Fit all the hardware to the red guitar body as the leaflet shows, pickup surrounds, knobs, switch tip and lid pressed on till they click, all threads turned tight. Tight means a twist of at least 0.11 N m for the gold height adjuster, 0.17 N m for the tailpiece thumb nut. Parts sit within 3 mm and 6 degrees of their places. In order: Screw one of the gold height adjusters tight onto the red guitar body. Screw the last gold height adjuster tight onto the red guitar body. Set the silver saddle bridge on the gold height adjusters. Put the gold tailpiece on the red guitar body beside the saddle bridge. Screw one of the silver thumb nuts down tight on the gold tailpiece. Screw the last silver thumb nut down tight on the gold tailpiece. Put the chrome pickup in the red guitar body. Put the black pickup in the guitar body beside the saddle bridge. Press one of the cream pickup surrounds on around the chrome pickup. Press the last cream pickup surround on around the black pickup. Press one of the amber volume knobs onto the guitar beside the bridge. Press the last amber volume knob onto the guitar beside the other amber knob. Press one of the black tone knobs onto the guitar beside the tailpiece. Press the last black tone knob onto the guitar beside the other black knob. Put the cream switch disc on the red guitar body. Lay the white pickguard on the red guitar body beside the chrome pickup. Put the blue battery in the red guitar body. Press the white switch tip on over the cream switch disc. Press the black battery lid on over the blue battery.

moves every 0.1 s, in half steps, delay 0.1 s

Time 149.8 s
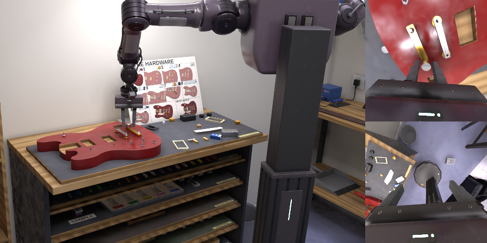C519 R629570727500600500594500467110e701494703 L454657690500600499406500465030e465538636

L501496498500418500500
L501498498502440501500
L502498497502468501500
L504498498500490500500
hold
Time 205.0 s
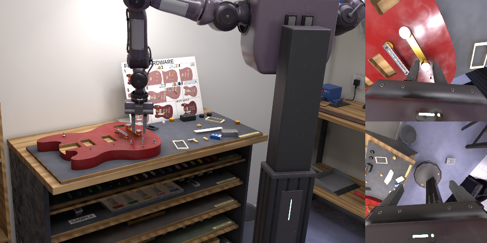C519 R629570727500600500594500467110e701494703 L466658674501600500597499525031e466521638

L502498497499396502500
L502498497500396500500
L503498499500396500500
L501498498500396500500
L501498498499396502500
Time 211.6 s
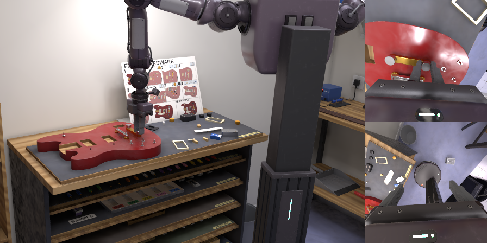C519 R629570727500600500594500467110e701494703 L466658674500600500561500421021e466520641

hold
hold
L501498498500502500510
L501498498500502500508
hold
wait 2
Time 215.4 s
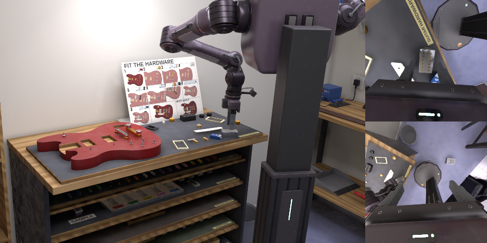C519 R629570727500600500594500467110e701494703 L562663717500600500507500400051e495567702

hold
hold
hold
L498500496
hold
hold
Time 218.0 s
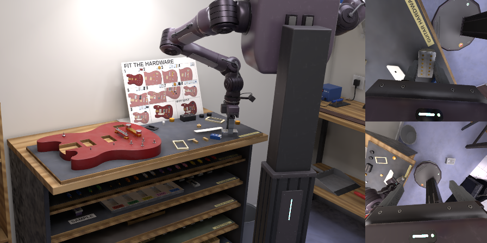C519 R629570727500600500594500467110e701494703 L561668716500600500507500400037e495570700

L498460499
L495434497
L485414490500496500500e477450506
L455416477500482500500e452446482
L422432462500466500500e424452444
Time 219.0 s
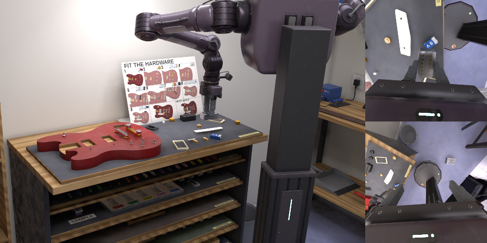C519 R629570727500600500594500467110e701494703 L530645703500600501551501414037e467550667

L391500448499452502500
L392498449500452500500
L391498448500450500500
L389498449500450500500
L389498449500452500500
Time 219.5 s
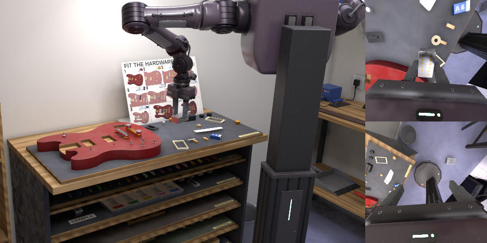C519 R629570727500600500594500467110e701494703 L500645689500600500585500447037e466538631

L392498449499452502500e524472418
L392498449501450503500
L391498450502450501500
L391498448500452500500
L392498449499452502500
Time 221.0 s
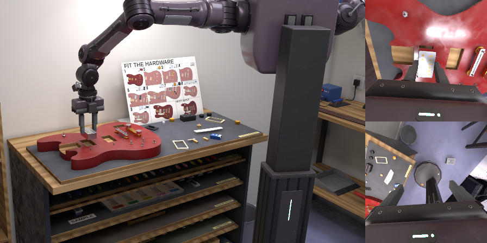C519 R629570727500600500594500467110e701494703 L419653652500600500581500559037e468536622

hold
L505496496
L504498498
hold
L503504499
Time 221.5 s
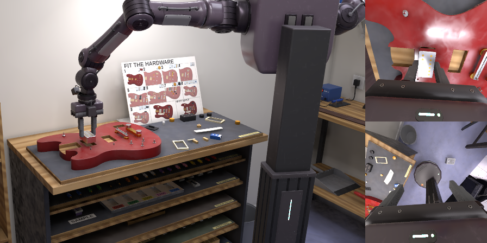C519 R629570727500600500594500467110e701493703 L419655652500600500581500559037e468536623

L504510498
L504506498
hold
L503496499501498498500
hold
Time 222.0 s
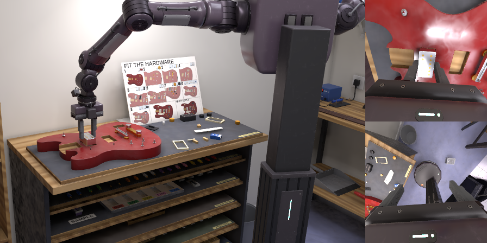C519 R629570727500600500594500467110e701493703 L419657652500600500581500559037e468536624

L503498499500500500500
hold
L504498498
L506500499
L504504498501500503500
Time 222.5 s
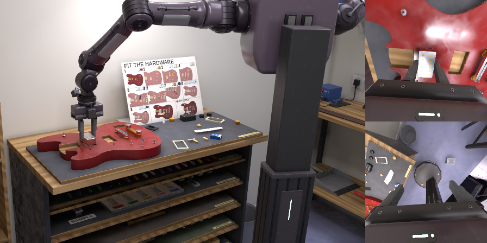C519 R629570727500600500594500467110e701493703 L419657652500600500580500559037e468536624

L504508498
L504508498500500500500
L503508499
L501508498
L501508498
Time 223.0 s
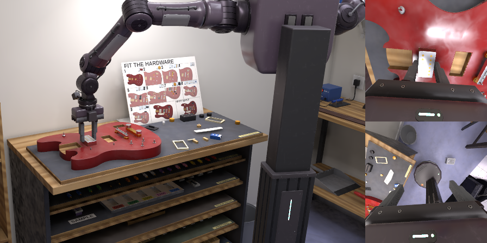C519 R629570727500600500594500467110e701493703 L419660652500600500581500559037e467537626

L503504499
L503500499
hold
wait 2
L503502499500500500510
L503502499500500500508
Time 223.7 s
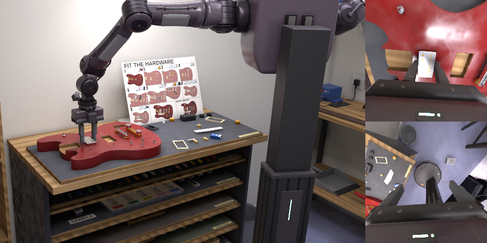C519 R629570727500600500594500467110e701493703 L419661652500600500581500559037e467537627

hold
hold
hold
hold
hold
hold
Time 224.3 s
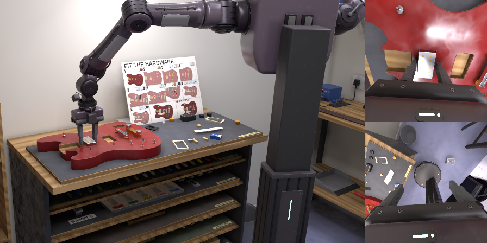C519 R629570727500600500594500467110e701493703 L419662652500600500581500559045e467538627

L504496498
hold
L503498499
L504498501
hold
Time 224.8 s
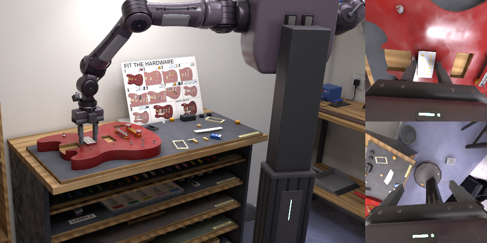C519 R629570727500600500594500467110e701493703 L419662652500600500581500559045e467538627

L504496498
hold
hold
L501480498
L506464502502500501506
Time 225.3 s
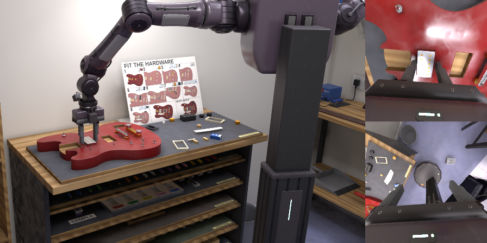C519 R629570727500600500594500467110e701493703 L420661652500600500581500559045e467537626

L523452520500496500500e510494463
L543450544500492500500e512494467
L562466566500482500500e505496489
L575488582500470500500e496506509
L578498592500464500500e492514523
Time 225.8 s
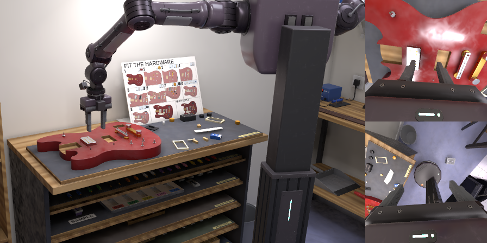C519 R629570727500600500594500467110e701494703 L432651666499600500571500570051e469536620

L579498590498464499500
L579498587500464500500
L581498587500464500500
L583498585500464500500
L580498588500462500500
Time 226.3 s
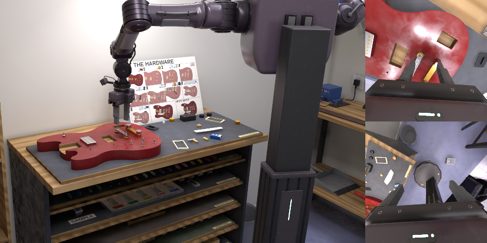C519 R629570727500600500594500467110e701494703 L452651689499600499547501589051e466539632

L580498588500462500500
L580498588500464500500
L579498587500464500500
L579498587500462500500
L580498585501462498500e510512596
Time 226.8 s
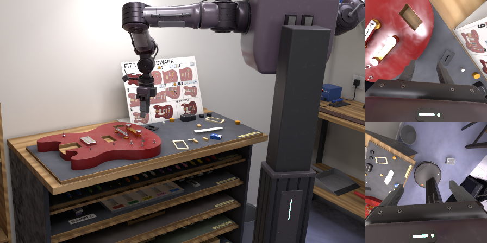C519 R629570727500600500594500467110e701494703 L473651714499600499513501599051e464543654

L581498587503464499500
L579496590502464501500
L580498588500464500500
L580500588500464500500
L580502585500462500500
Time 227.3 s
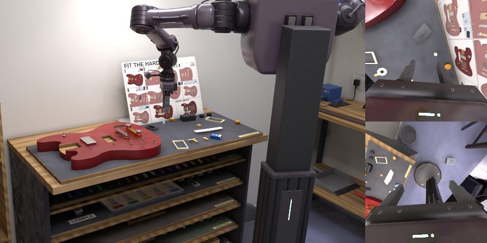C519 R629570727500600500594500467110e701494703 L495651739500600499478501598051e472548681

L580506585500464500500
L576514583500466500500
L565530571502476501500
L551542554502486501500e568526560
L528542531
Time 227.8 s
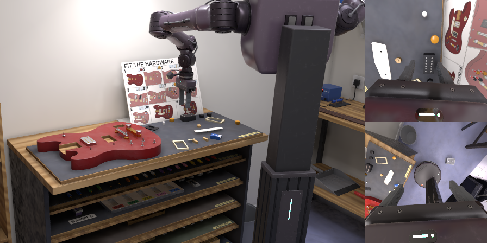C519 R629570727500600500594500467110e701494703 L515657761500600499451501587051e489556702

L509532511
L499518497
L498504496
hold
hold
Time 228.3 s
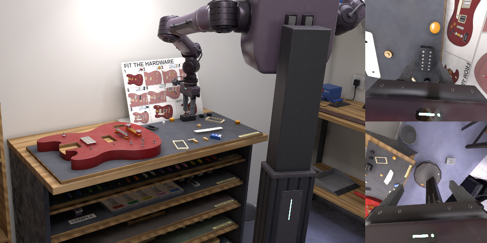C519 R629570727500600500594500467110e701494703 L517663764500600499450500586051e493558704

hold
hold
hold
L497500498
hold
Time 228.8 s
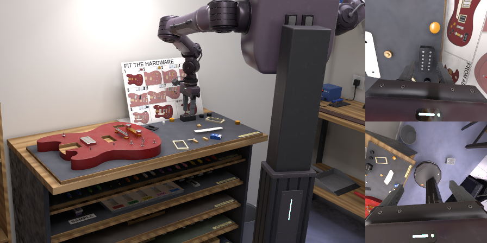C519 R629570727500600500594500467110e701494703 L517663764500600499450500586051e493558704

hold
hold
L502510497500498500500
L501522496
L501524496
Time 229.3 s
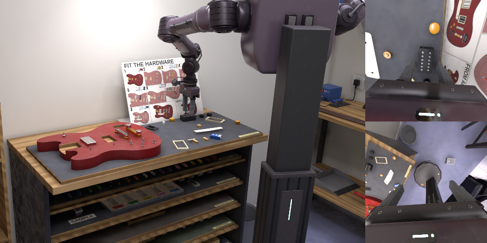C519 R629570727500600500594500467110e701494703 L517665764500600499449501586051e493559704

L499518497
L499510497
hold
hold
L499498497500500500460
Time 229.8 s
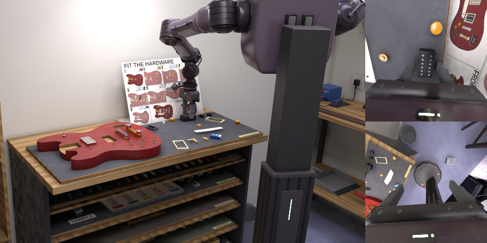C519 R629570727500600500594500467110e701494703 L517668764500600499449501586051e495561704

L499498497500500500460
L501498498500500500460
hold
hold
L499498497501500498462
hold
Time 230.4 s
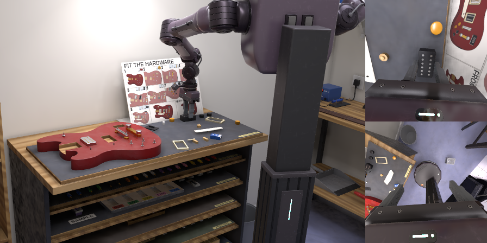C519 R629570727500600500594500467110e701494703 L517668764500600499449501586037e494561704

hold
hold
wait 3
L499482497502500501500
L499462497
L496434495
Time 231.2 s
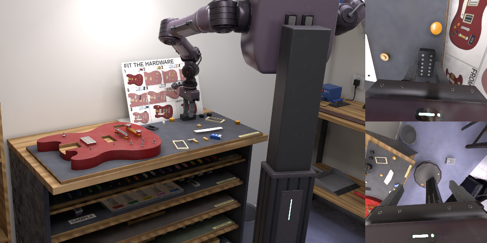C519 R629570727500600500594500467110e701494703 L516665764500600500449500586037e492559703

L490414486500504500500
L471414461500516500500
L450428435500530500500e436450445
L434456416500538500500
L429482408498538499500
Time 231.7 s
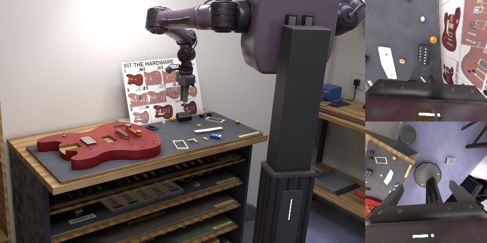C519 R629570727499600500594500467110e701494703 L507645752500600501467499594005e477547690

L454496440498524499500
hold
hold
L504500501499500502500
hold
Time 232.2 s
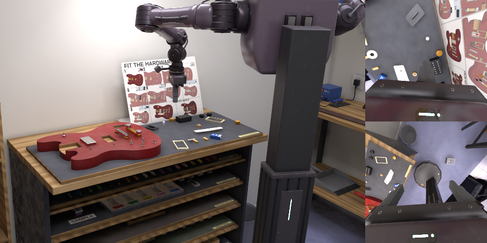C519 R629570727500600500594500467110e701494703 L501645745500600500477500597000e472546683

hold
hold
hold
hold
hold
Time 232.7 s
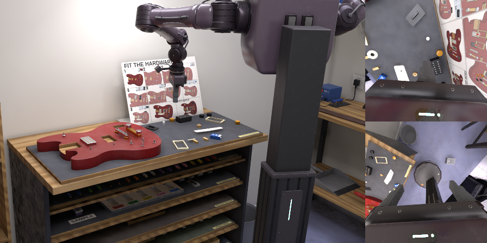C519 R629570727500600500594500467110e701494703 L500645744500600501477499597000e472546683

L509508508500494500540
L518520520498484499540
L528534533498470499540
L536546546500460500540
L540552549500456500535
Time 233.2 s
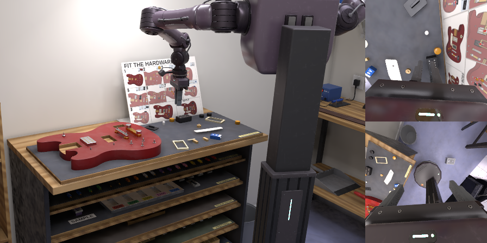C519 R629570727500600500594500467110e701494703 L506653752500600499458501591031e479551691

L538550547502458501500
L526540532502474501500
L513528513502490501500
L503514502
L499504497500500500500
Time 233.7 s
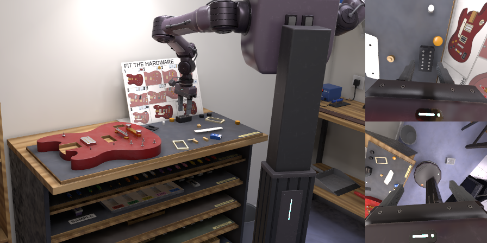C519 R629570727500600500594500467110e701494703 L512663759500600500439500580051e487558699

hold
hold
L501510498
L501522498
L499524497502502501500
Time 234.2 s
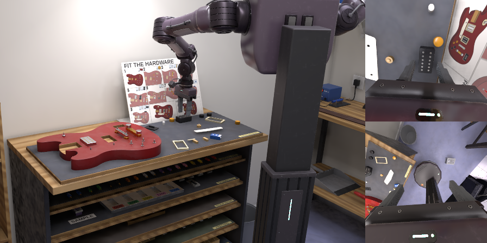C519 R629570727500600500594500467110e701494703 L512665760500600499440500580051e488559699

L499520497
hold
L501502498
hold
L499498497500500500460
L499498497500500500460
L501498498500500500460
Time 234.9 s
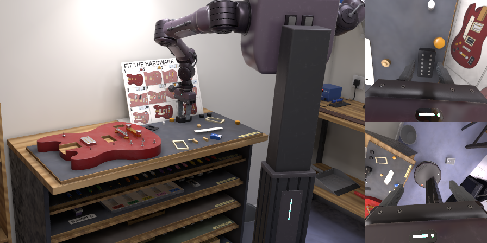C519 R629570727500600500594500467110e701494703 L512668759500600500440500580051e489561700

L501498498
hold
L499498497500500500460
hold
hold
hold
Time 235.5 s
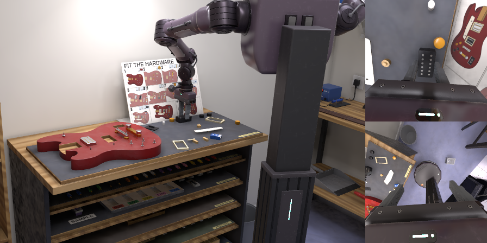C519 R629570727500600500594500467110e701494703 L512668760500600500440500580037e489561700

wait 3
L501482498
L501464498501500498500
L498438496
L493420486500504500500e473458489
L476416467500516500500
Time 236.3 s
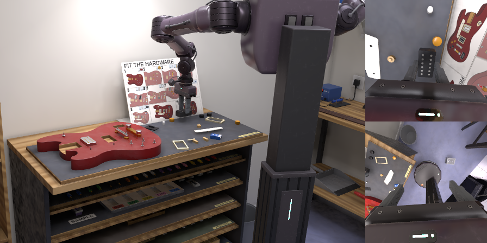C519 R629570727500600500594500467110e701494703 L510654758500600501443499582037e484555697

L456426441498530499500
L440452421498538499500
L432476411500542500500
L427492407500544500500
L427498407500544500500
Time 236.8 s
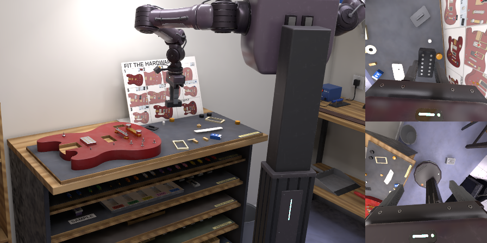C519 R629570727500600500594500467110e701494703 L495645738500600500473500596037e469546675

L429500408500544500500
L432498408499544502500
L432498408499544502500
L432498408498544499500
L432498408498544499500
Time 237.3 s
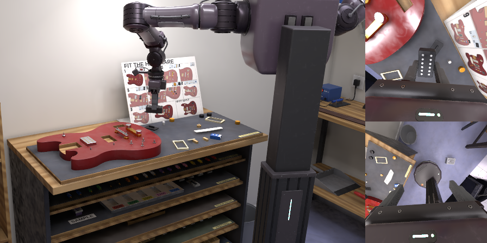C519 R629570727500600500594500467110e701494703 L475645713500600500515500599037e464542648

L429498408500544500500
L429498408500544500500
L431496410502546501500
L432496408502546501500
L432498408499544502500e517490439
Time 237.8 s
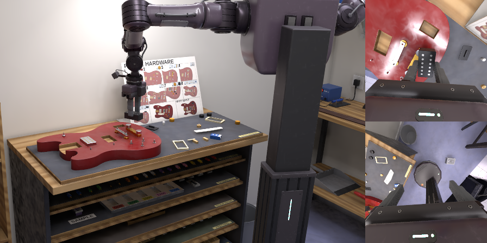C519 R629570727500600500594500467110e701494703 L453645685500600500558500581037e467537626

L432500408499544502500e518494445
L433504414500542500500
L444522426500534500500
L459540443499522502500
L477540470499512502500
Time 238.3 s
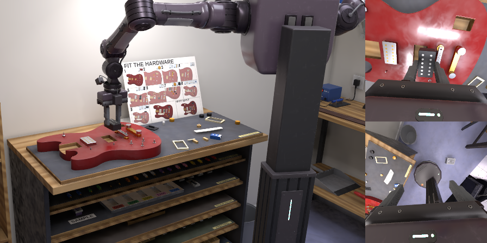C519 R629570727500600500594500467110e701494703 L438651666500600499579500561037e470535618

L492530490
L501514496502500501500
hold
hold
hold
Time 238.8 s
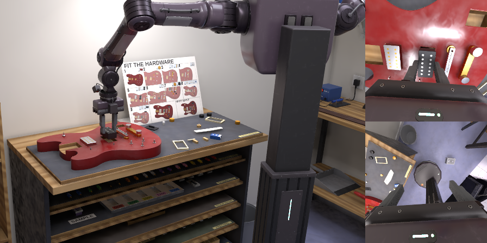C519 R629570727500600500594500467110e701494703 L437655665500600500580500559037e469536619

hold
L502498501
L503498502
L503498502
hold
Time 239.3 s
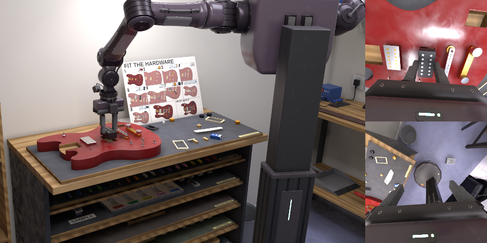C519 R629570727500600500594500467110e701494703 L437655666500600500580500559037e469536620

hold
hold
hold
L503504499500502500500
L503510499
L502506497500502500500
